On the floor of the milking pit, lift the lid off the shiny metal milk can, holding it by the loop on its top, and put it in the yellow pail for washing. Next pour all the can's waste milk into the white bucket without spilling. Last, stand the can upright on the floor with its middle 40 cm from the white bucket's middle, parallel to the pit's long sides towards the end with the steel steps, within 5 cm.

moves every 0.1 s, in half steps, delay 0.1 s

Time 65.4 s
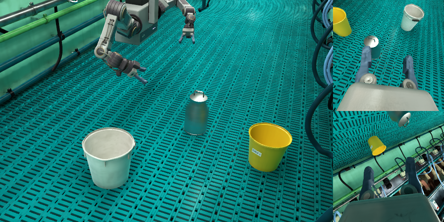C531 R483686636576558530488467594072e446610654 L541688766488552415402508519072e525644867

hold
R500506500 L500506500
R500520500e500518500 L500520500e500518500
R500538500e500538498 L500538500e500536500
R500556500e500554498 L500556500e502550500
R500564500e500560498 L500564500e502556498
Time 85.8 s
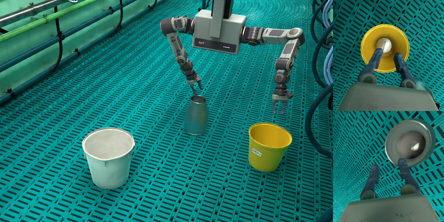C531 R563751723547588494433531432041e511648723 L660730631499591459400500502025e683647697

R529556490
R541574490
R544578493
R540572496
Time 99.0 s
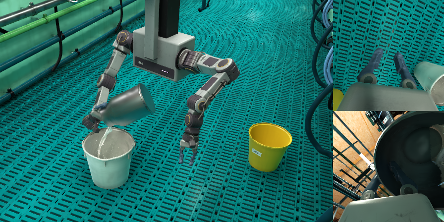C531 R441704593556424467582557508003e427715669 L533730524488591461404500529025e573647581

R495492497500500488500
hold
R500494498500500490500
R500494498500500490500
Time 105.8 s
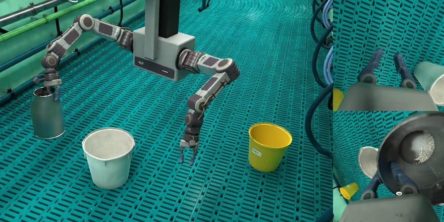C531 R377708602517588456409531527004e402634674 L533730524488591461404500529025e573647581

hold
hold
hold
hold
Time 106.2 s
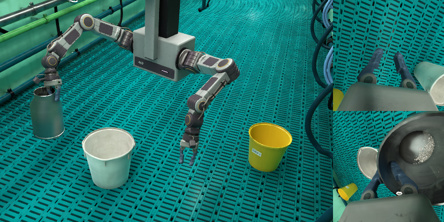C531 R377707602516589457408530527004e403633673 L533730524488591461404500529025e573647581

hold
R498496500
hold
R496496499
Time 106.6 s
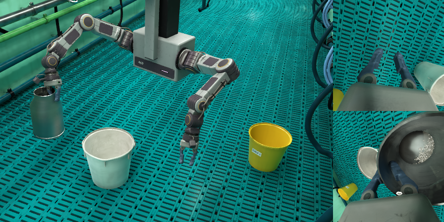C531 R377708602516589457408530527004e403633673 L533730524488591461404500529025e573647581

R496496499
hold
hold
B500500501
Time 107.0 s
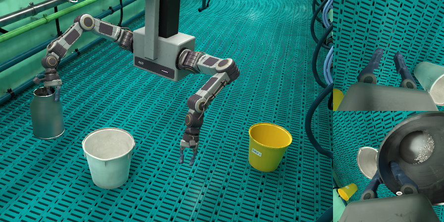C531 R377708602516589457408530527004e403633673 L533730524488591461404500529025e573647581

B504500508
B512501520
B522502535
B531502549
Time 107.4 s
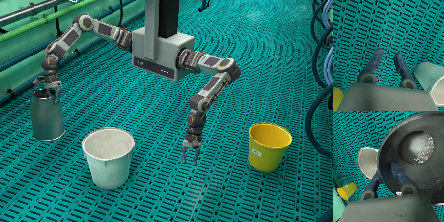C531 R379708596517589458408529524004e402633669 L538730524490591461403500525025e574647581

B538503561
B542504569
R498494498499500504500 B545505575
B547505577
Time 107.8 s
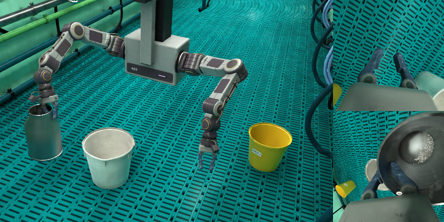C531 R387708559525589461405529506004e397633639 L557730517497591459400500507025e582647581

B546505575
B543504570
B538504563
B532503553
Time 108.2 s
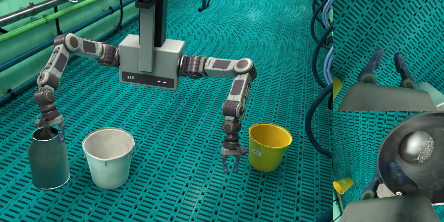C531 R407708520532589467405529486004e399633600 L581729514506591460401500486025e593647584

B524502540
B515501526
R494496503501500504500 B506500511
hold
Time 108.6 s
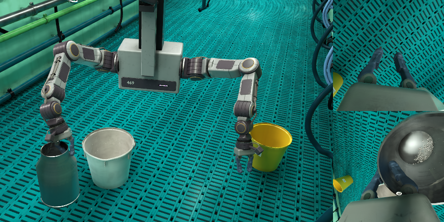C531 R420708502536589470407529476004e404633578 L594729516510591460403500475025e598647586

R495496505
R496496501498500502500
hold
hold
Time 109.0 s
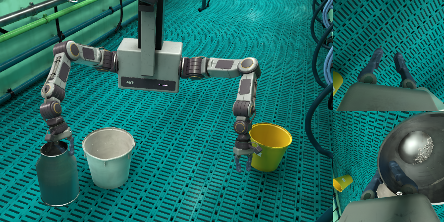C531 R419708504535589471407529476004e405633578 L593730517510591461403500476025e598647586

R497494496496500503500
hold
hold
hold
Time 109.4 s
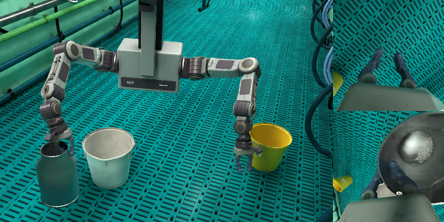C531 R419708504535589470407529476004e405633578 L593730517510591461403500475025e598647586

hold
R500508498
R498528498
R498562500
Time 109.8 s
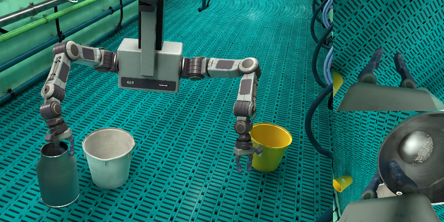C531 R419709503535589470407529476004e405633578 L593730516510591461403500475025e598647586

R500590498
R502616498
R502634498
R502646500
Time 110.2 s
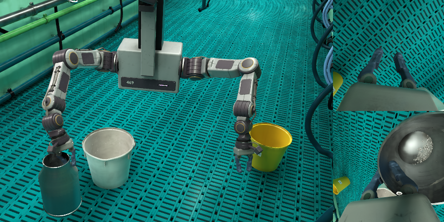C531 R419723503536589470407529476004e404640574 L593730516510591461403500475025e598647586

R500648500
R500648500
R500644498
R500630498
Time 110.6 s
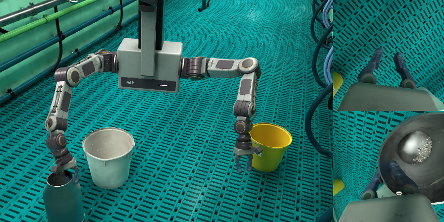C531 R420747503536589471407529476004e405658569 L593730516510591461403500475025e598647586

R500612498498500502500
R498586500
R498562498
R497538496
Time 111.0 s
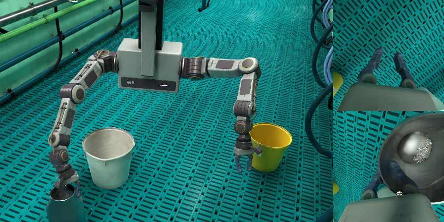C531 R420765504536589471408530476004e409677569 L593730516510591461403500475025e598647586

R497522494
R497510494
hold
hold
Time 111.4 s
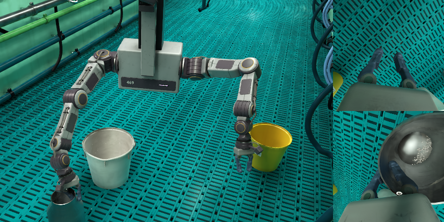C531 R421769503536589471407529476004e411684570 L593730516510591461403500475025e598647586

hold
hold
R496506501498500500534
hold
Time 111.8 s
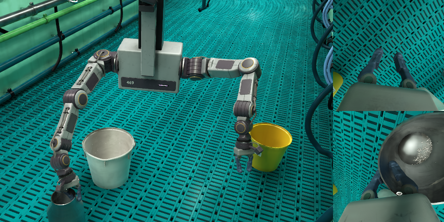C531 R421769503536589471407529476004e411684570 L593730516510591461403500475025e598647586

R496506501
hold
hold
hold
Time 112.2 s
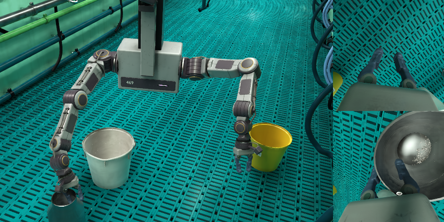C531 R420770503536589470407529476034e411685570 L593730516510591461403500476025e598647586

hold
hold
R496496503
R493486505
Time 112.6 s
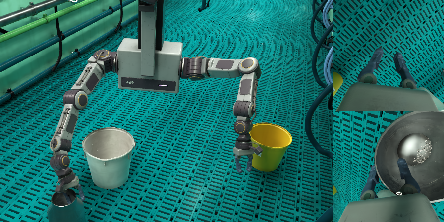C531 R420770503536589470407529476040e411685570 L593730516510591461403500475025e598647586

R487468509
R479448516
R472426522
R467408527
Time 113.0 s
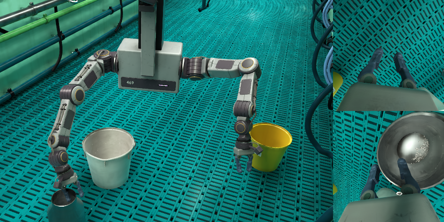C531 R418765505535589470407529476040e408679569 L593730516510591461403500476025e598647586

R467396527
R471388526
R476394521
R483412516
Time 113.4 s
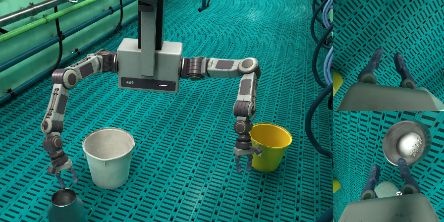C531 R413749509535588470407529476040e402661571 L593730516510591461403500476025e598647586

R488440511
hold
R498486502
hold
